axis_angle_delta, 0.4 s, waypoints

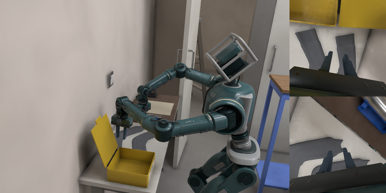R 553 -77 60, 2 4 -100, -60 -80 -4, 30. L 588 217 96, 4 1 -100, 100 -7 4, 30. Base. Camera 145 1406 845, 24 -90 -37, -96 -27 3

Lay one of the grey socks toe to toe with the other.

right position: 0.0 0.0 -0.1
left position: 1.0 0.1 -3.2; rotation: -0.15 -0.09 0.98 4.1
base: 0.0 -0.1 0.0
